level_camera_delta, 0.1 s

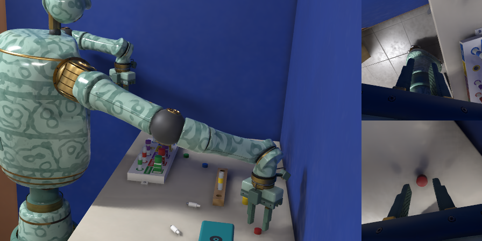R 258 697 1222, -1 100 1, 73 1 -68, 40. L -218 555 1944, -1 100 0, 77 1 -64, 28. Base. Camera 731, 2 31 95, 100 -5 0

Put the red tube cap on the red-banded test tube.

R501502501 L500500500 B500500500
